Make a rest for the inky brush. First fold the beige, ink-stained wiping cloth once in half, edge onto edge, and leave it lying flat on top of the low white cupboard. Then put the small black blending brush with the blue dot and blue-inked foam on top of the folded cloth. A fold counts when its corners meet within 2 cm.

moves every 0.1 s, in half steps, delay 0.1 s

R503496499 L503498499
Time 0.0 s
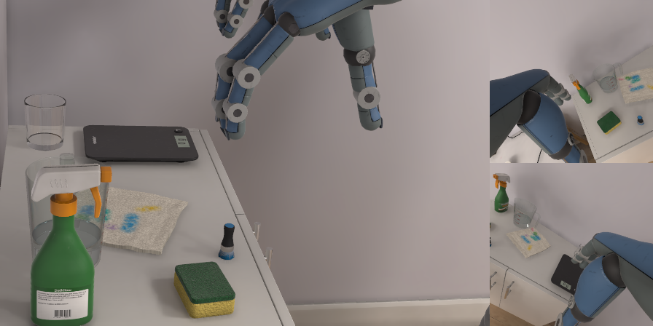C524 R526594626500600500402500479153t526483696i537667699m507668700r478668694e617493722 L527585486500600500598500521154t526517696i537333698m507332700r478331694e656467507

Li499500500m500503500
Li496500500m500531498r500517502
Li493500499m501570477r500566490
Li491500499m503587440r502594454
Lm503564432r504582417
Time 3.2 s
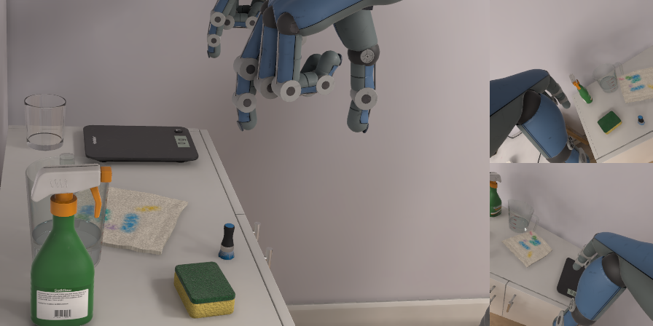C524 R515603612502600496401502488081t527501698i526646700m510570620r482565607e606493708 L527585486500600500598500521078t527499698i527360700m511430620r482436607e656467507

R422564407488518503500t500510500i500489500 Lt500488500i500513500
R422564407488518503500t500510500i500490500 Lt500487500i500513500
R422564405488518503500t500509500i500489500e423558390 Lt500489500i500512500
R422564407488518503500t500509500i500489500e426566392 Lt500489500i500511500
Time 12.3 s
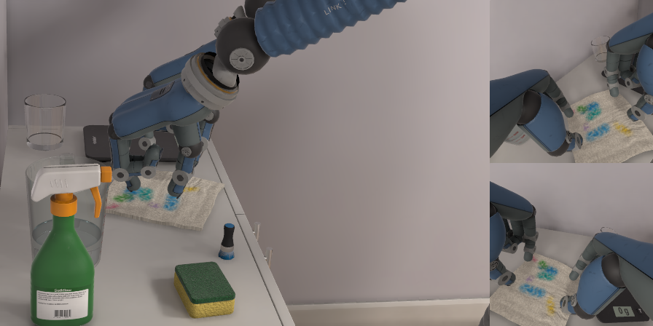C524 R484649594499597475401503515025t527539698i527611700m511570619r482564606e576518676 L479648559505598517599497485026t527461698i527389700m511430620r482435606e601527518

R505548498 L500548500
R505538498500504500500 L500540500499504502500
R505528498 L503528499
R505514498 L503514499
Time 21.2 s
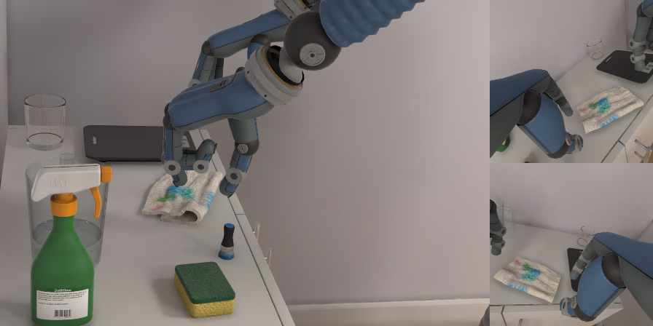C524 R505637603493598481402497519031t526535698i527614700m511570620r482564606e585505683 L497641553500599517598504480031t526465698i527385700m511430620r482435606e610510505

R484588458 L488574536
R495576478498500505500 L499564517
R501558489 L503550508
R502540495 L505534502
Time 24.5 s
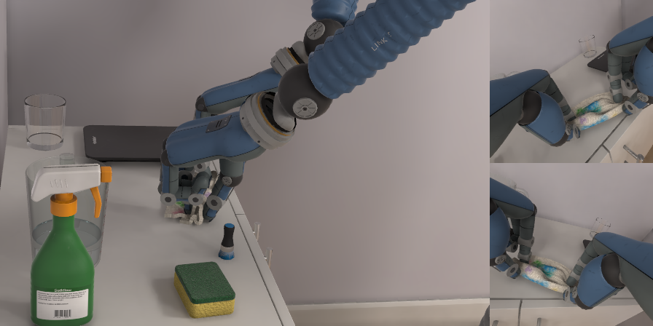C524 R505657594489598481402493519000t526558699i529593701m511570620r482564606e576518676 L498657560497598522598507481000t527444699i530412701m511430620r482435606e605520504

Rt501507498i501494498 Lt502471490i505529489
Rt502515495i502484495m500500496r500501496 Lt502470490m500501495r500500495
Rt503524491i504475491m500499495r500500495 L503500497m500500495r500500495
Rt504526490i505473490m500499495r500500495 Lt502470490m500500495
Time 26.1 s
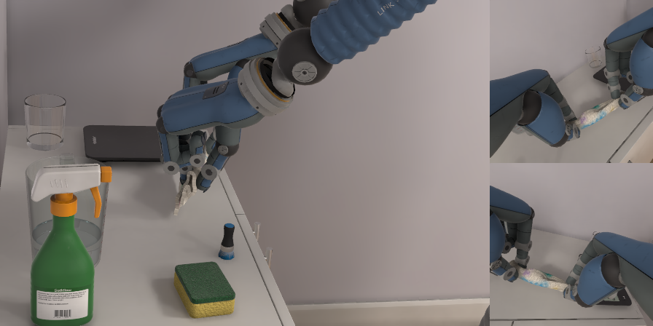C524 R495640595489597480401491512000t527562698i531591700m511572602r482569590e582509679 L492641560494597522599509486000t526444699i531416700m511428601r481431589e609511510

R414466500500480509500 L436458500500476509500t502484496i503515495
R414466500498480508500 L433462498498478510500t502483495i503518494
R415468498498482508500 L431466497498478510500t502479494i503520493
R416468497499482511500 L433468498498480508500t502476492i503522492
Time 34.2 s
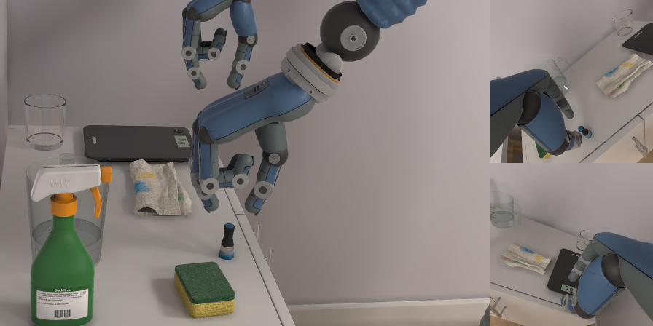C524 R501623632509598480401507488020t526542698i528607700m511570619r481564607e601500713 L511638529503600501600497503020t527457698i528393700m511430620r482436606e621493524

R501498494t500503500i500497500 L502498501t500497500i501504500
R490502482497500501500t500504500i500496500 L489496515t500496500i501505500
R475510464497498503500i500496500 L471496531504496502500t500496500
R456522442496496505500t500503500i500497500e443538452 L449496554505494504500t500499500
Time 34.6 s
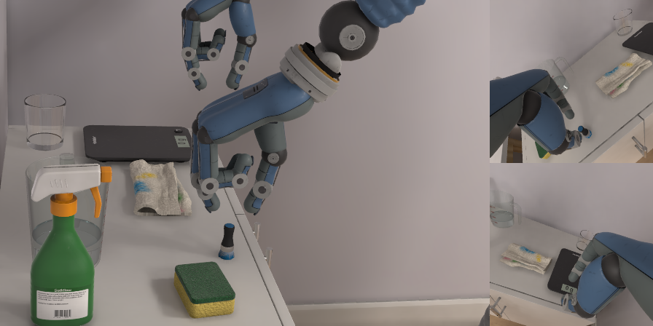C524 R500623631509597480401507488016t526545698i528605700m511570619r481564607e599501711 L510638531503600501600497503015t527454698i529397700m511430620r482436606e620494526

R440530424495496506500t501503499i501496499r500500499e431548435 L431496570506490505500t500494499i500507499m500500497r500499497
R431536411492496507500t500501500i500499500r500501500e424556426 L420496584507490508500t499500500i500502500m499500500r500499500
R425536404491496509500t500503499i500496499r500500499e423560419 L415494591509488509500t500496499i500505499m500500498r500499498
R422536401491496511500t501508498i501491498m500500495r500500496e426566418 L413494594508488510500t500502501i500496501m500500502r500500502
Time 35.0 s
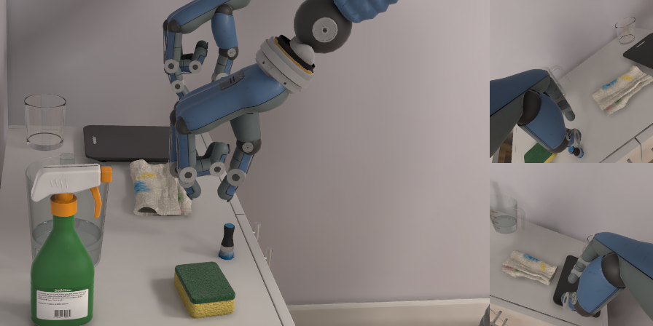C524 R491628621508597478401505485012t527548697i529601699m511570619r481564606e591506704 L500638541502600504600498508009t527451697i529402700m511430618r482435605e616500534

R421540402490496513500t500500501i500500501m500500501r501500500 L413498594508488510500i499497500e461586566
R428554412490496513500t500500501i500499500m499500500r501500500 L416516587508488510500e453598545
R437570427491498511500t499495502i499506502m499500503r500500503 L425538573507490510500e448606518
R453582450 L445562548e449606501
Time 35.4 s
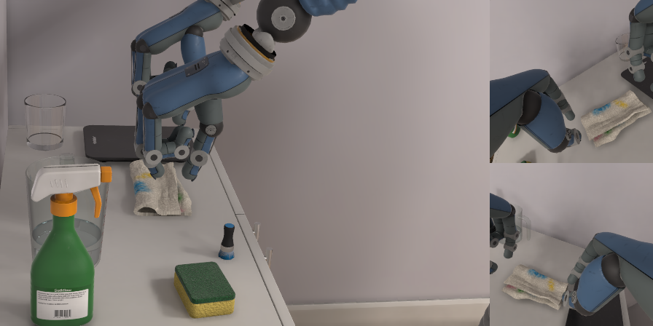C524 R477636605506596473402501482009t527550697i529599700m511570618r482565605e580517692 L485638557498600509599500515012t527452698i529399700m511430620r482435606e611512545

R468584470m500500501 L465574524503496508500e455598493
R482570485i500501500 L482568505e465580490
R492552494 L493552497e473564492
R496536498 L498536495e479552493
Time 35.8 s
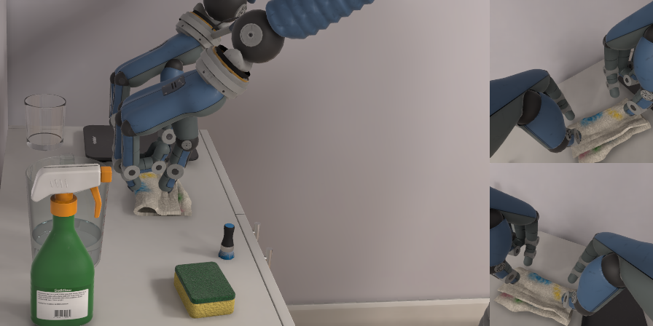C524 R470650598504596471402499481012t526548698i529602700m510570619r482565607e573528683 L476650564496599511598502518012t527453698i528399700m511430620r482435607e605525545

R501526498 L500526496e481548493
Le484540493
R503506497 L501506498
hold
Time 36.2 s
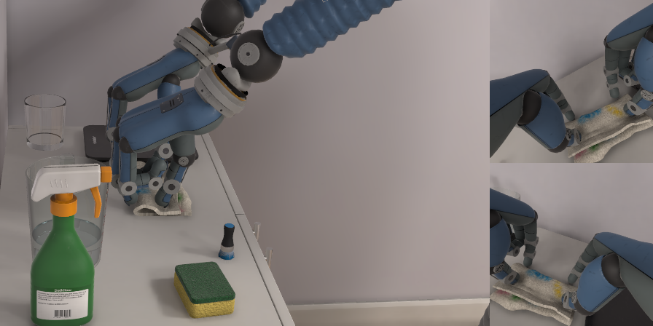C524 R469656597503595470402497482012t526548698i529601700m510570619r482565607e572530679 L475656563495599511598503518013t527453698i528399700m511430620r482435607e603529545

hold
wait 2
Lt500499499
Rt500506500i500495500 Lt500494500i501504501
hold
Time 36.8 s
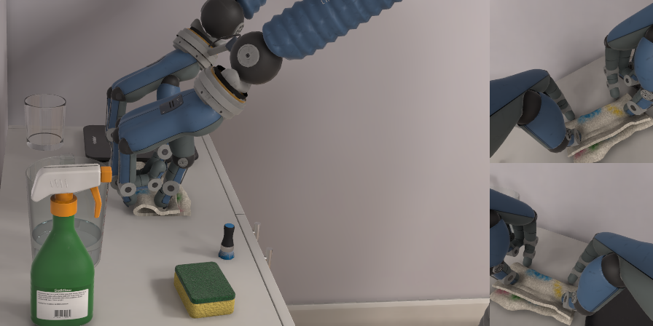C524 R469656598502595470402497482012t526548698i529601700m510570619r482565607e572529678 L475656563494599511598503518012t527452698i528399700m511430620r482435607e603529545

Ri500494500 Lt500496500i501505500
Rt500505500i501494500 Lt500495500i501507500
Rt500505500i501494500 Lt499495500i500507500
Ri501494500
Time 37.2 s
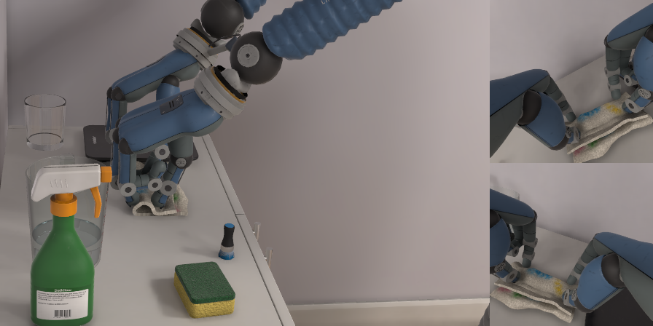C524 R469656598502596470402497482003t527554698i529595700m510570619r482565607e572529678 L475656563494599511598503518004t527447698i530404700m511430620r482435607e603529545

Rt499505500i500494500 Lt500495500i501507500
Rt499505500i500494500 Lt500495500i501507500
Rt500505500i501494500 Lt500495500i501507500
Rt500506499i501493499 Lt500493499i501508498
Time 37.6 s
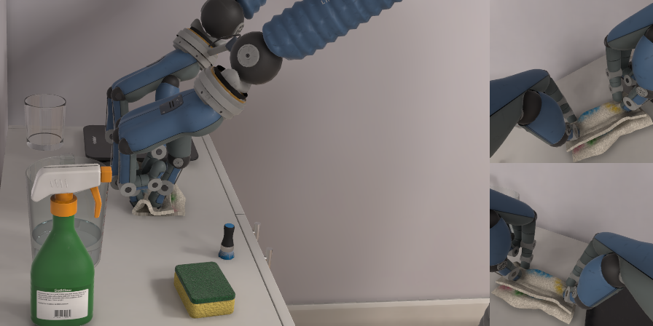C524 R469656598502596470402497482000t527559698i530588701m510570619r482565607e572529678 L475656563494599511598504518000t526442699i530411701m511430620r482435607e603529545

Rt500506500i501494499 Lt500496499i501506499
Rt500506500 Lt501486496i502514496m500500497r500500498
Rt500502499 Lt502477492i503522492m500501495r500500495
Rt501512496i502488496m500500498r500500497 Lt503471490i505530489m500501495
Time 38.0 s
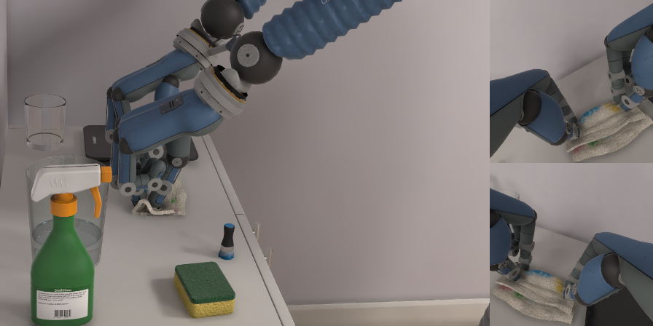C524 R469656598502596470402497482000t527563699i531583700m510570619r482565607e572529678 L475656563494599511598504518000t526442699i530413701m511430619r482435606e603529545

Rt502522492i504479492m500499495r500500495 Lm500500495r500500495
Rt503529489i505474489 Lm500500495r500500495
Rm500500495r500500495 Lm500500495
Rm501500495r500500495 Lm500500495r500499496
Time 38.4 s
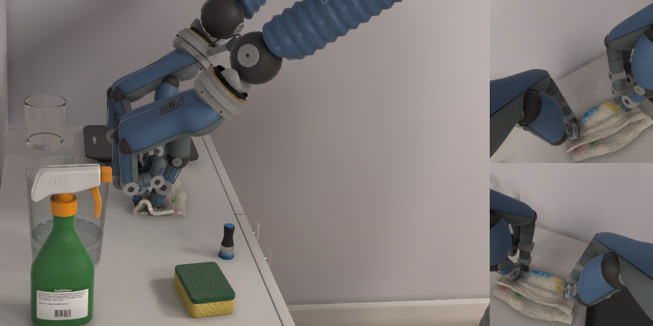C524 R469656598502595470402497482000t526561699i532579699m510569615r482565603e572529678 L475656563494599511598504518000t526442699i530415701m511430613r482435600e603529545

Rm501500495 Lm500500495r500499496
Rm500500495r500501496 Lm500500495r500499496
Rm500500495r500501496 Lm500500495r500499496
Rm500500495r500501496 Lm500499496r500499496
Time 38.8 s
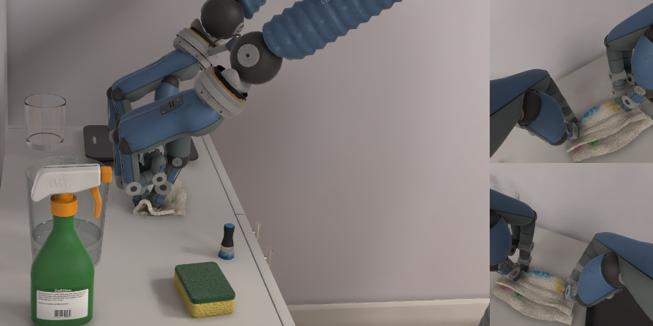C524 R469656598502595470402497482000t526561699i531579699m511570609r482565597e572529678 L475656563494599511598504518000t526442699i530415701m511430606r482434595e603529545

Rm500500495r500501496 Lm500499497r500498497
Rm500501496r500501497 Lm500498498
Rr500502497 Lr499498499
Rm500502498
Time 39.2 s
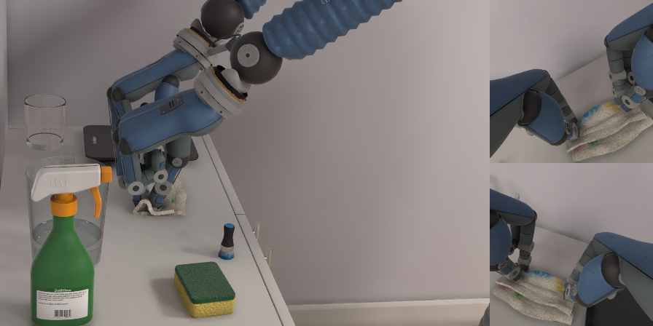C524 R469656598502595470402497482000t526561699i531579699m511570603r482566592e572529678 L475656563494599511598504518000t526442699i530415701m511429602r482432591e603529545

Rr500502498
hold
hold
R504488495t502526491i503482493m500500501r500500501
R500476496t501508496i499502500m500499508r500498507
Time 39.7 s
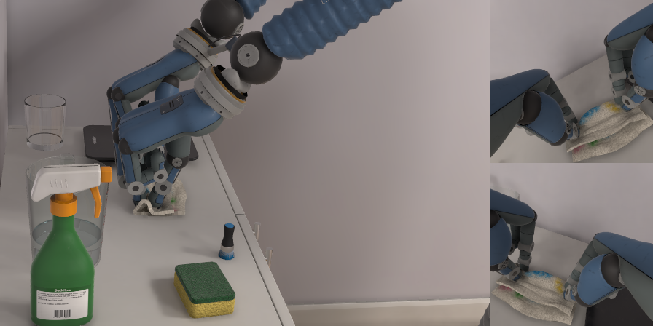C524 R469656598502595470402497482000t526561699i531579699m511572601r482569590e572529678 L475656563494599511598504518000t526442699i530415701m511428601r481431590e603529545

R492468494502502495500t501490499i498519502m500498514r500496511
R491466496503500488500t501483500i497526501m500501512r500498509
R495474496502500486500i497525500m500501510r500499509
R503486499500498491500t500488500i498516500m500500504r500499507
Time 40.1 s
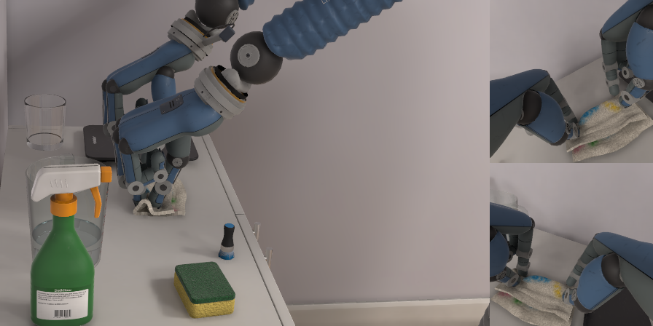C524 R467652597506596472402501483008t527550698i529597700m511571615r482566600e572532682 L475656563494599511598504518000t526442699i531415701m511428601r481431590e603529545

Ri499507500m500500503
Rm500499502
hold
hold
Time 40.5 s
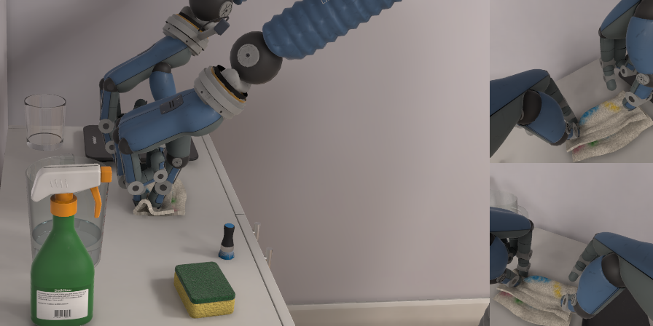C524 R467651597509595472402504482021t527542698i528608700m511571619r482564606e571536685 L475656563494599511598504518000t526442699i531415701m511428601r481431590e603529545

hold
R503498497
R503510497
R503524497
R503532497
R503530499
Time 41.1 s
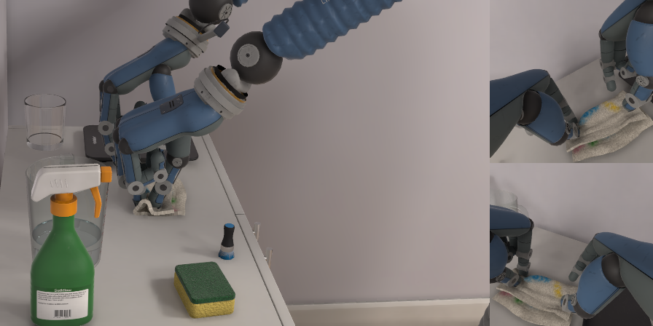C524 R467653597509595472402504482021t527542698i528608700m511570620r482564606e571537685 L475656563494599511598504518000t526442699i531415701m511428601r481431590e603529545

R503518499
hold
hold
Rt499500500
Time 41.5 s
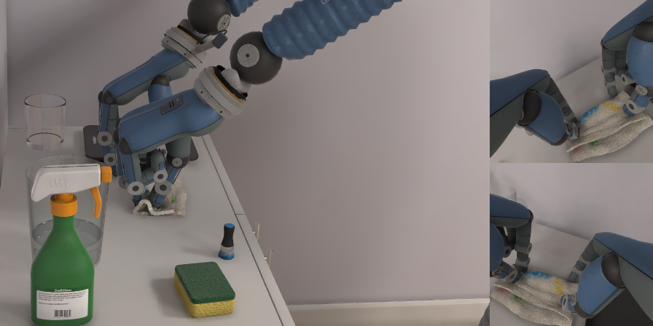C524 R467657597509595471402504482021t527542698i528608700m511570620r482564606e570539684 L475656563494599511598504518000t526442699i531415701m511428601r481431590e603529545

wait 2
Rt499505500i500495500
R505496498
Ri500494500
Rt500504500i501494500
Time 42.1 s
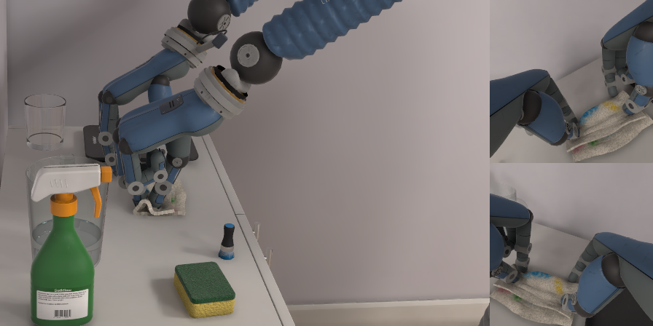C524 R467657597509595472402504482017t527545698i528605700m511570620r482564606e570539683 L475656563494599511598504518000t526442699i531415701m511428601r481431590e603529545

R505498498t500504500i501494500
Rt500504500i501494500
R505500498t499505500i500494500
Rt499505500i500495500
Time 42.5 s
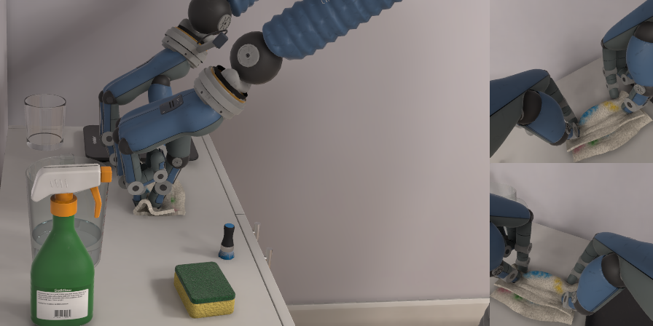C524 R467657597509595472402504482009t527549698i529598700m511570620r482564606e570538683 L475656563494599511598504518000t526442699i531415701m511428601r481431590e603529545

Rt499505500i500494500
Rt499506500i501494500
Rt499506500i501494500
Rt499506500i501494500
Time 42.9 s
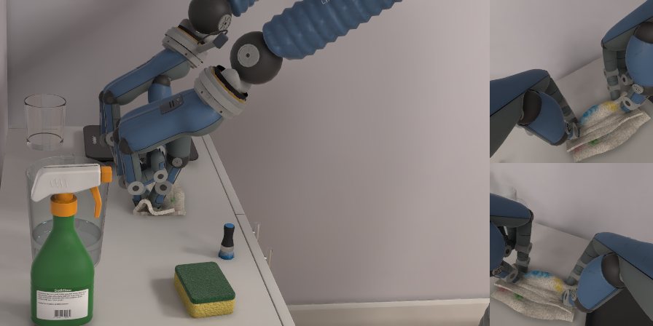C524 R467657597509595472402504482001t527553698i530591701m511570620r482564606e570539683 L475656563494599511598504518000t526442699i531415701m511428601r481431590e603530545

Rt499507499i501494499
Rt499503499i501493499
Rt500507498i501494498
Rt500516495i502485495m500500496r500501497
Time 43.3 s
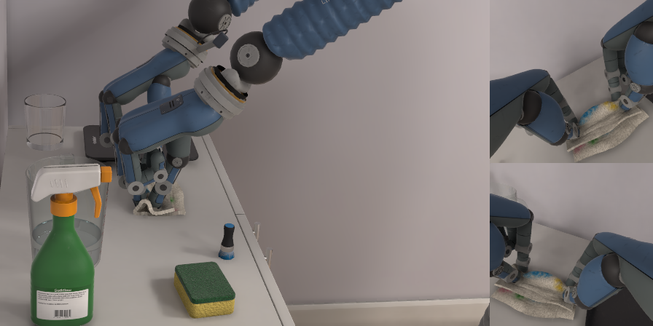C524 R467657597509595472402504482000t527557699i530587701m511570620r482564606e570539683 L475656563494599511598504518000t526442699i531415701m511428601r481431590e603530545

Rt502525492i504477491m500499495r500500495
Rt502528491i505474490m500499495
Rm500500495r500500495
Rm500500495r500500495
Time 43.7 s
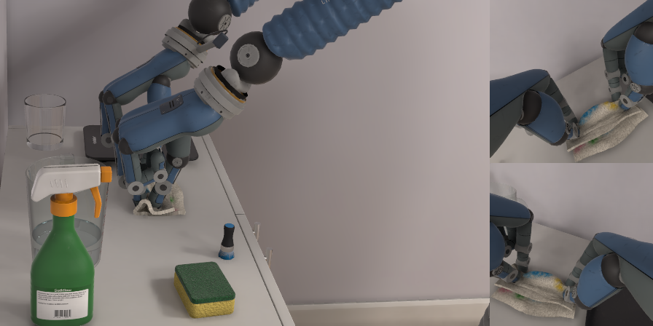C524 R467657597509595472402504482000t528559698i532585701m511570615r482565602e570539683 L475656563494599511598504518000t526442699i531415701m511428601r481431590e603530545

Ri500474489m500500495
R508500497m500500495r500501496
Rm500500495r500501496
R509500500m500500495r500501496
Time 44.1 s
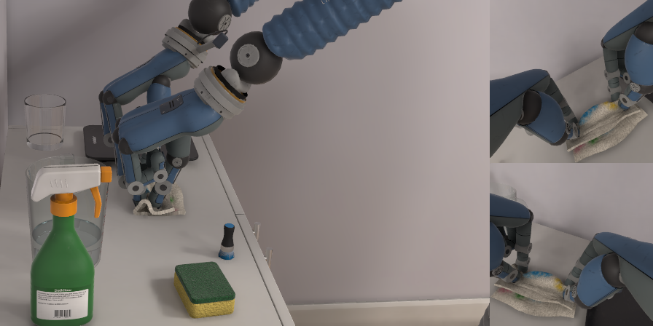C524 R467657597509595471402504482000t527560698i531586701m511570609r482565597e570538683 L475656563494599511598504518000t526442699i531415701m511428601r481431590e603529545

Rt503526491m500500495r500501496
Rm500501496
Rm500502497r500502498
R507502499r500502498
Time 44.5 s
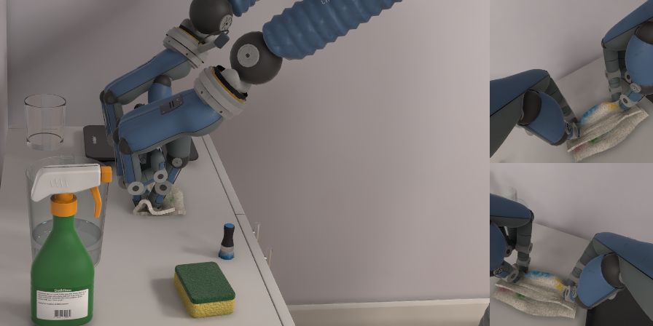C524 R468657597509595471402504482000t526560698i530586701m511571602r482567592e570538683 L475656563494599511598504518000t526442699i531415701m511428601r481431590e603529545

hold
hold
R517484501499500506500 L511480501500500504500
R526468501499500511500 L517466501499500506500e506484496
R532460502499500513500 L523456502498500508500e509474495
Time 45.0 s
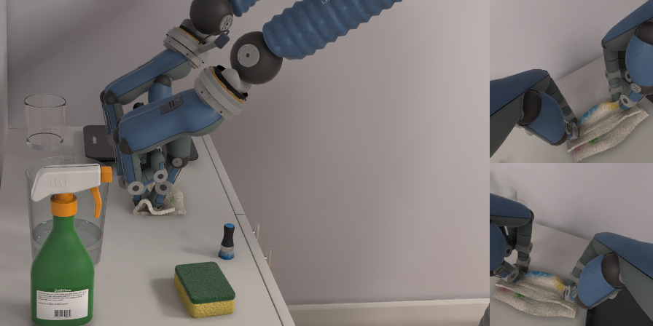C524 R468657597508595471402503482000t526560698i530586701m511572601r482568590e570537683 L475656563494599511598504518000t526442699i531415701m511428601r481431590e603529545

R532458497499500511500 L522458501e506480492
R529466498500500509500e511456466 L521466503499502506500e502488490
R529476498e508474482 L518472504e501490487
R529480500502500505500e504502526 L518472504498502504500e501490487
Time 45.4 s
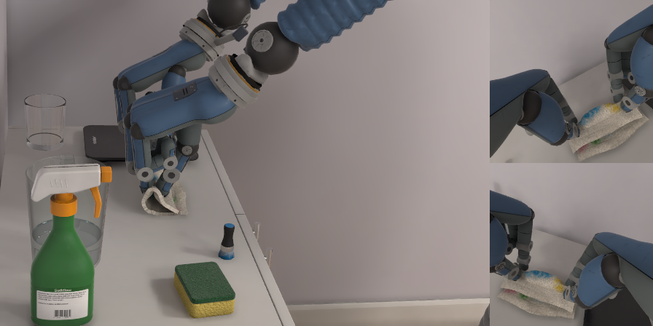C524 R472650598501595469402496482000t526560698i530586701m511572601r482568590e574521676 L478649563489599510598509518000t526442699i531415701m511428601r481431590e607521547

R526476501500500509500e499526565 L518472504498500504500e501490487
R524474505498500510500e498540581 L521472503498500505500e500490485
R526476505498500510500e500536566 L523478504499500506500e499490482
R528482502497498507500e500530548 L524478505e499490478
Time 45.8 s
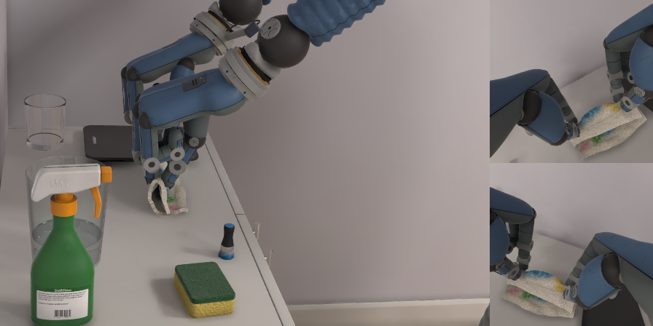C524 R474646598496595470402491483000t526560698i530586701m511572601r482568590e576523687 L481645564487599510598512518000t526442699i531415701m511428601r481431590e610516549

R527482499497498507500e501526540 L527482504500500504500e498488471
R524482500498498505500e502524534 L528484502498500504500e497488463
R523480502498498508500e503522532 L533488511498502504500e497488468
R527480504498498508500e504524535 L528484497498500508500e494486451
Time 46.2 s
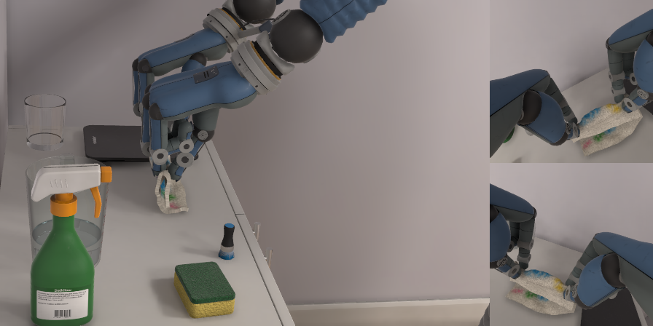C524 R477643599492595469403486483000t526560698i530586701m511572601r482568590e578527697 L484642564484598509597514518000t526442699i531415701m511428601r481431590e613512551

R531478503498498510500e507530543 L530480501499500511500e491480423
R534480502497500512500e507534547 L537484501500500513500e490484421
R536480503497500512500e508536545 L537482501500500513500e492490430
R535478505496500514500e510536546 L539482502499502513500e494494436
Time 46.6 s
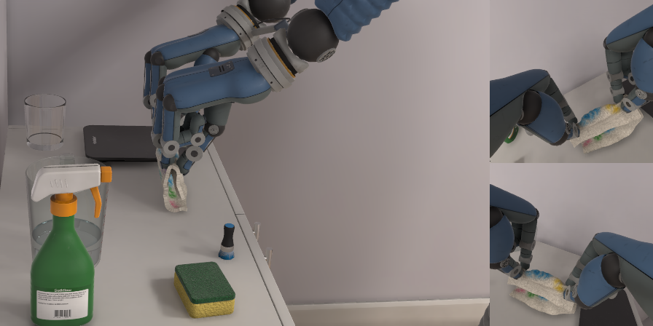C524 R482639599485594468404479483000t526560698i530586701m511572601r482568590e580532708 L488638565476597507596522518000t526442699i531415701m511428601r481431590e613506537

R545474507495498515500 L545478503498502514500e495496429
R557472511496498518500 L555474505497502516500e496496421
R559470510495498520500 L557472506499502517500e495502421
R552470506494498517500 L552474506498502514500e492510426
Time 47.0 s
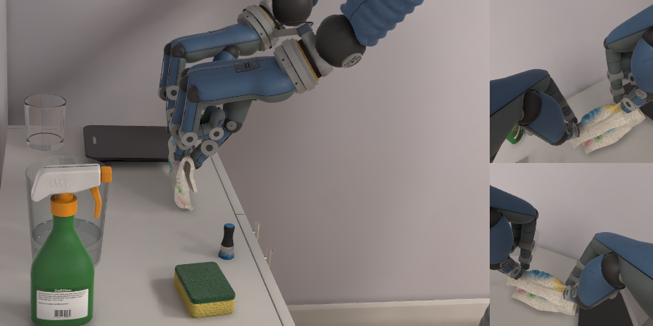C524 R487636601477592467406470483000t526560698i530586701m511572601r482568590e583536716 L493635566468594506593531517000t526441699i531415701m511428601r481431590e613503528

R537482501 L536484503e489516447
R518492499498498504500 L518494499501500503500e489516471
Le490514489
hold
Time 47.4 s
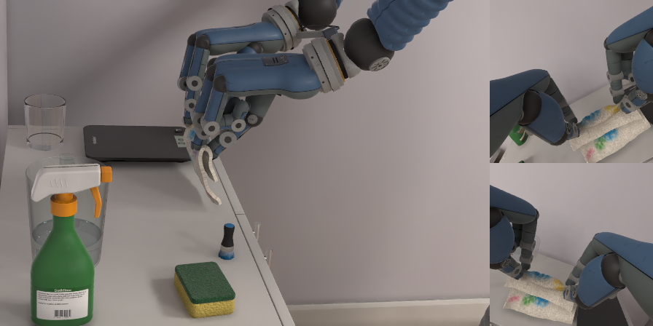C524 R494632602469588465409462484000t526560698i530586701m511572601r482568590e586541724 L499631568460592505591538517000t526441699i531415701m511428601r481431590e613503518

hold
hold
hold
hold
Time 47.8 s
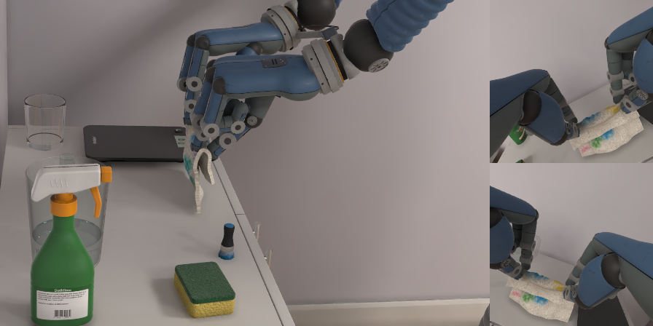C524 R493632602470589465409463483000t526560698i530586701m511572601r482568590e586541724 L499632568461592506591538517000t526441699i531415701m511428601r481431590e613503517

L503500497
L504500495
hold
hold
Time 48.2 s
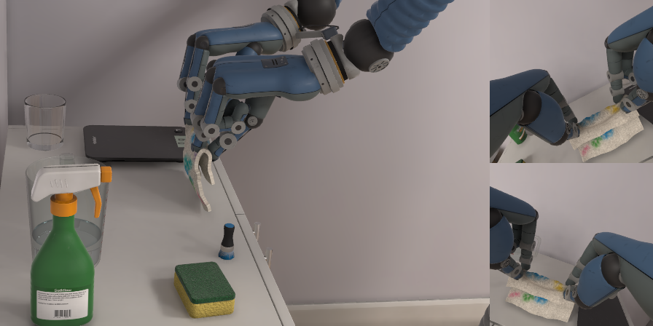C524 R494632602470589465409463483000t526560698i530586701m511572601r482568590e586541724 L499632568461592506591537517000t526441699i531415701m511428601r481431590e613503517

hold
hold
hold
hold
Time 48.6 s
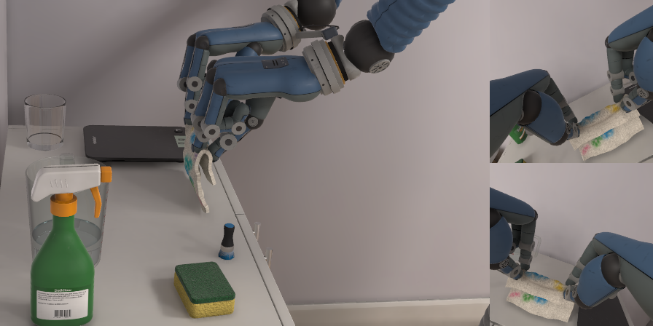C524 R494632602470589465409463483000t526560698i530586701m511572601r482568590e586541724 L499632567461592506591537517000t526441699i531415701m511428601r481431590e613503516

hold
R504502500499500502500 L504502500499500502500
R506508501500500504500 L504508500498500504500
R508514497499500506500e493542506 L506514501498500505500
R510516492497500507500e496578518 L507514499499500506500
R507514494497500507500e503612532 L507514499498500508500
